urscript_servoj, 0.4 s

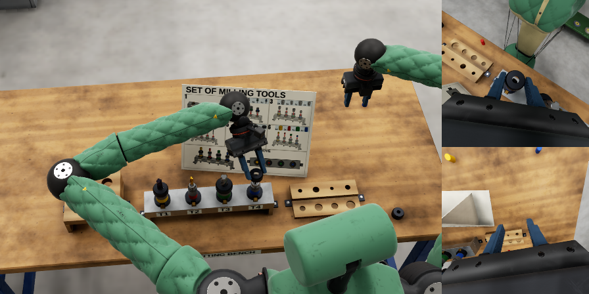R joints 124 46 -116 110 -69 81 53, 721 -204 1052, 0 0 -100, 8 -100 0, 47. L joints 88 51 -83 123 -46 90 -82, 512 124 999, -61 -27 -74, -41 91 0, 40. Torso joints 565. Base. Camera -387 272 2426, 57 -3 -82, -5 -100 0
servoj([2.1571, 0.7942, -2.0236, 1.9213, -1.2077, 1.4205, 0.9278]) # right
rq_move(146) # right
servoj([1.5402, 0.8908, -1.4404, 2.1428, -0.8089, 1.5792, -1.4310]) # left
rq_move(163) # left
set_torso([0.565])
set_base([0.000, 0.000, 0.0000])

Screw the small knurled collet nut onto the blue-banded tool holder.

servoj([1.5305, 0.8907, -1.4433, 2.1411, -0.8192, 1.5767, -1.4366]) # left
rq_move(185) # left
set_base([0.000, 0.000, 0.0002])
